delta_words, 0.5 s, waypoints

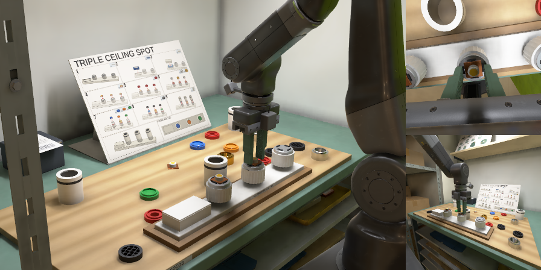R 126 467 1083, 0 100 0, 71 0 71, 32. Base. Camera 574, 1 36 93, 100 -1 0

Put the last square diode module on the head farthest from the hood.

R left 49 up 21 away 34 ccw 1 B500500500
